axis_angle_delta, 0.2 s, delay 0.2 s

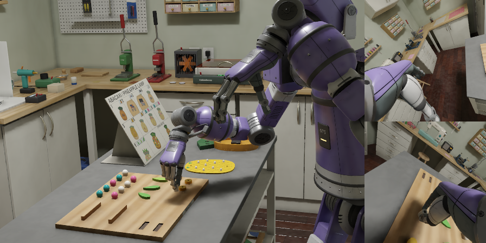R 389 -302 922, 0 0 -100, 75 66 0, 2, tips 15 35 125, 16 60 125, 7 44 66, -10 41 58. L 427 235 1281, 0 0 -100, -100 0 0, 96, tips 15 12 123, 21 -106 124, 4 -106 125, -13 -107 122. Base. Camera 954 1235 1569, -35 -90 -26, -93 37 -4

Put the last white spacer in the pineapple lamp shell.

right position: -7.4 -5.9 2.8; rotation: -0.01 0.00 -1.00 19.7; gripper: 0.1; thumb: 0.3 1.2 -0.4; index: 0.1 -1.1 -0.4; middle: 0.0 0.0 -0.3; ring: 0.0 0.0 -0.1
left position: 0.0 0.0 0.0
base: 0.0 0.0 0.0
